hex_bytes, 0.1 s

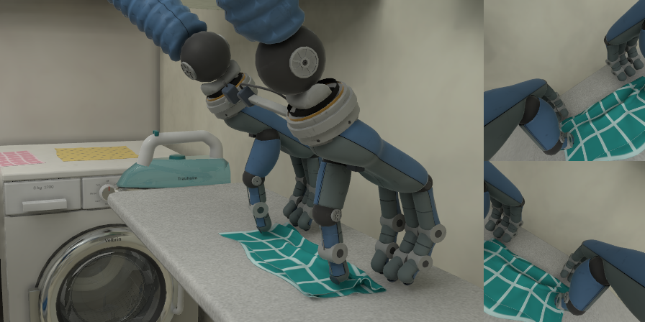R 177 275 753, 0 100 1, 92 -1 40, 49, tips 27 37 198, 37 112 200, 7 111 199, -22 112 194. L 82 275 970, 0 100 0, -92 0 -40, 49, tips 26 -37 198, 37 -112 200, 7 -111 199, -22 -112 194. Camera 1189, 0 18 98, 100 -3 0

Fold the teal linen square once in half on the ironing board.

7FB80D7C2800800800AE98008008008008008008008008008008008007FF7F17BD800800800AE9800800800800800800800800800800800800
